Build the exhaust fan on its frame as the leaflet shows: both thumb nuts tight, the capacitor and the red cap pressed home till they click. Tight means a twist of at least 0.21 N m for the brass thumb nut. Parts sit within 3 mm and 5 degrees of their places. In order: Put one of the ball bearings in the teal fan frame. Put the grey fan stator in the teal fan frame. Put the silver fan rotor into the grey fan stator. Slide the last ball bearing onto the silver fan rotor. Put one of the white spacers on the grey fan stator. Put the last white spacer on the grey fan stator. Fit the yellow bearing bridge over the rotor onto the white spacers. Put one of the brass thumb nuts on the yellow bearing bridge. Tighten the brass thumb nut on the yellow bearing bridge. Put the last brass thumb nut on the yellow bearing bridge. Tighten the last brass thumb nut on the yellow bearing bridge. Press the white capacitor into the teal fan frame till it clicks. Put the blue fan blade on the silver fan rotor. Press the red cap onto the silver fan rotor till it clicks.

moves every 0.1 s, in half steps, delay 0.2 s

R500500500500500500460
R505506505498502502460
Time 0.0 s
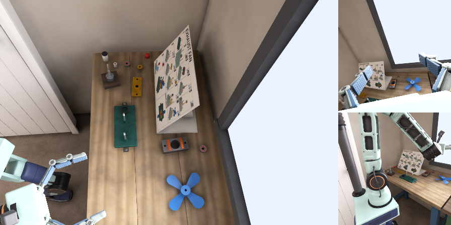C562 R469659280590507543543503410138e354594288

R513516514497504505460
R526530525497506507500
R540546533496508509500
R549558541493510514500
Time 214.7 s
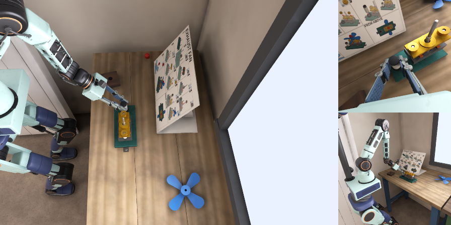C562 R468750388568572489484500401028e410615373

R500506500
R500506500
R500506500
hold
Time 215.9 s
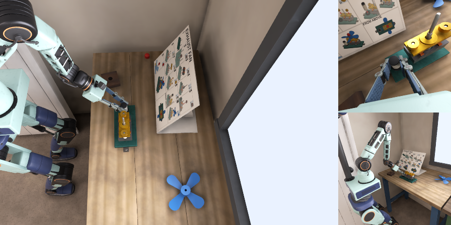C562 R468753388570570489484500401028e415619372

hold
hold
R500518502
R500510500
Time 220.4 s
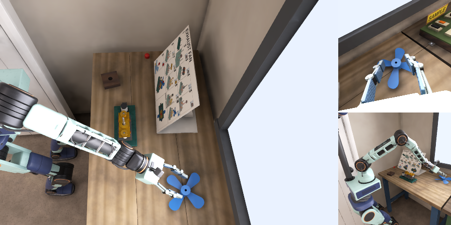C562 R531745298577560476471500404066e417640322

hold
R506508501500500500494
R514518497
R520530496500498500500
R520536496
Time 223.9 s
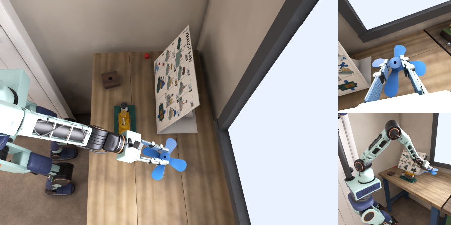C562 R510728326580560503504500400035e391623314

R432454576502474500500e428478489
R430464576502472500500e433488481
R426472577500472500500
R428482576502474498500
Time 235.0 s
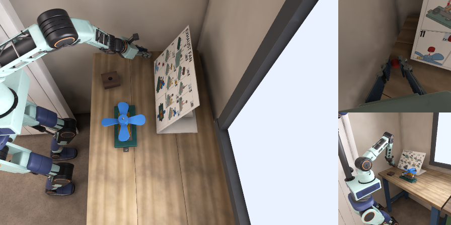C562 R491756472559568545560500420026e430642389

R494458411500506500500e475448440
R494462405500506500500
R492464404500506500500
R492464402498508500500
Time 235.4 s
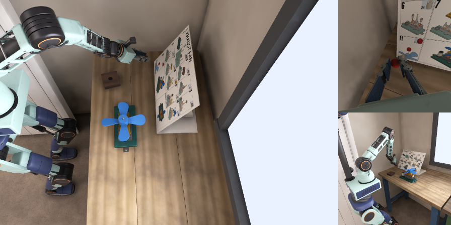C562 R490746455561567542557500418026e425632378

R492462402498508500500
R490466404500506502500
R490468402500508500500
R489468400500508500500
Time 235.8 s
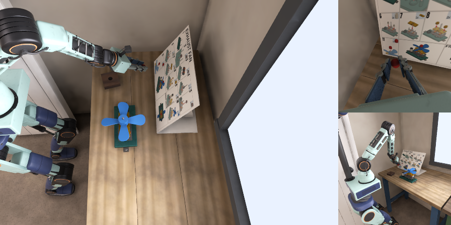C562 R487738434563568539553500415026e417622363

R488468402500508500500
R487470401500508500500
R485472401500506500500e439472445
R485474401500506500500
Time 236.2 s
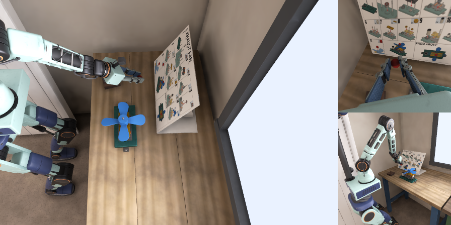C562 R484730409565567534547500412026e402613345

R485474401500508500500
R485476399500508500500
R483476399500506500500
R484480405500506500500
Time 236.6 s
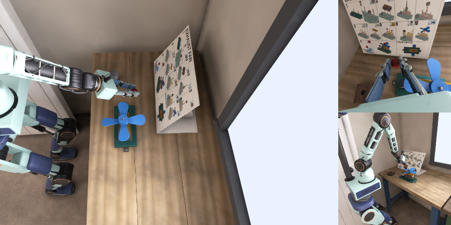C562 R480725389567568531542500409026e391609336

R485480409500508500500
R488484425
R489488439500504500500
R494492460
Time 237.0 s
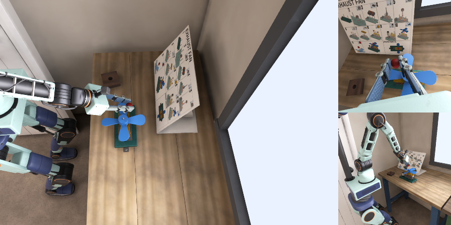C562 R476720369568568528538500408026e376609324

R497494474500502500500
R499498488
hold
hold
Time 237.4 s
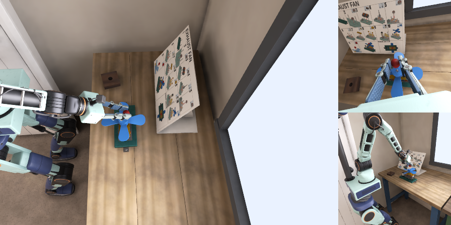C562 R475719361568568527537500407026e368610319

hold
hold
R496504499
R494506499
R494506499
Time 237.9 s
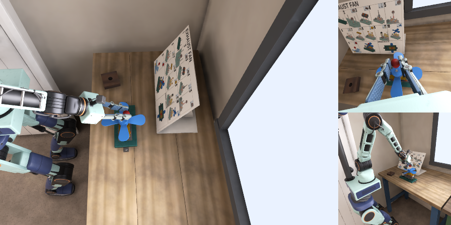C562 R475719361568568527537500407026e368610319

R492508500
R492508500
R492508500
R494508499500502500500
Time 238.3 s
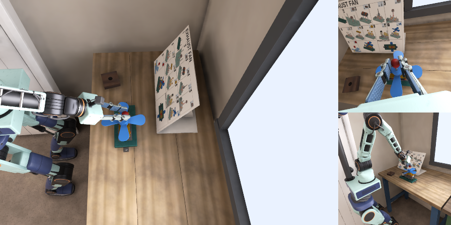C562 R473720361568568527537500407026e368611318

R494506501
R494506501500500500500
R494508499
R498508498
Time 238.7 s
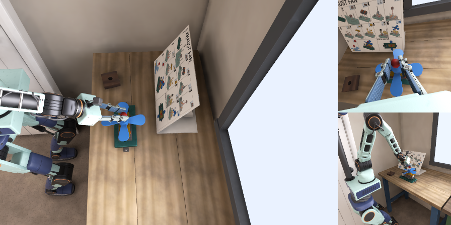C562 R472722361569568526536500407026e368611318

R500508500
R500508500
R500508500
R500508500
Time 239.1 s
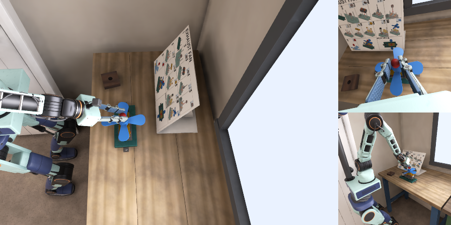C562 R471724361569568527536500407026e369612317

R500508500
R500508500
R500506500
R500504500
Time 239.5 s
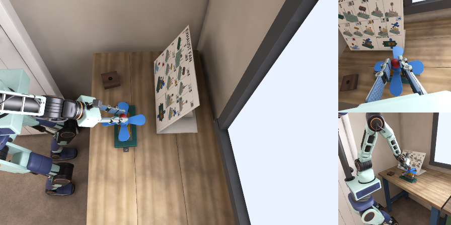C562 R471725361569568527536500407026e370613316

hold
hold
R500506500
R500512500
R498516500
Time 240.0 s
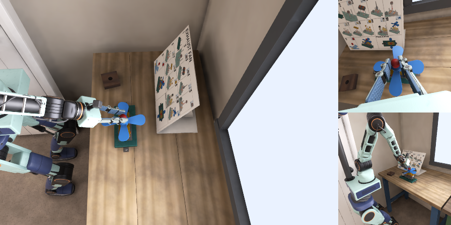C562 R471726361569567527536500407026e371613315

R498520500e515504501
Re513502503
hold
R500518500
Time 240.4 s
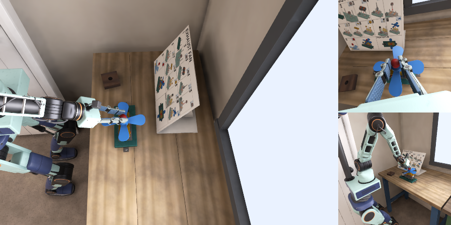C562 R471727361570566527536500407026e372614314

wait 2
R500512500
R500506500
R498502500
R498498500
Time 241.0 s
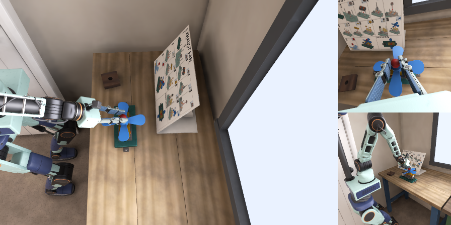C562 R471727361570566527536500407026e372614315

hold
hold
hold
R500498500500500500514
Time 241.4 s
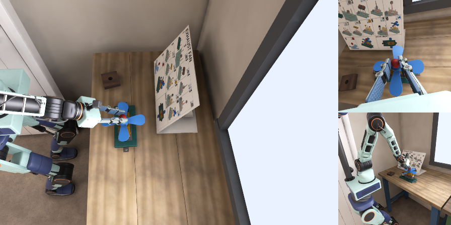C562 R471727361569568526536500407026e371613316

hold
hold
hold
hold
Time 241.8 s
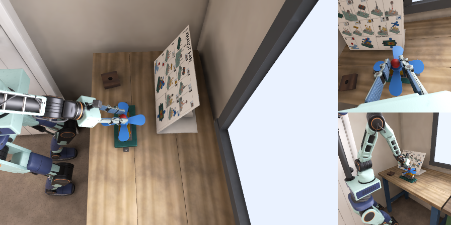C562 R471726361569568526536500407036e371613316

hold
R500486500500500500530
R500470498
R494452489
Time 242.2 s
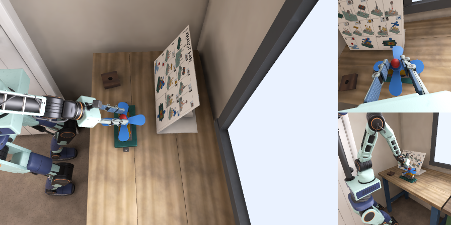C562 R471726361569568526536500407040e371613316

R489438478
R478436454500500502500
R468442437499498504500
R465444430499498504500
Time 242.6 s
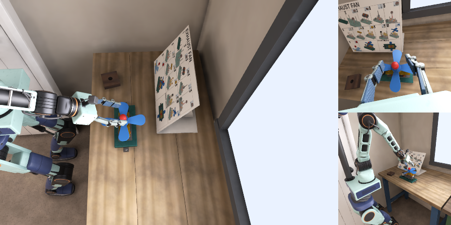C562 R469715357569568526536500407070e361609319

R468452435501500504500e417520483
R474462444500500502500e434520485
R478470456500500502500e451516492
R486478470e469510496
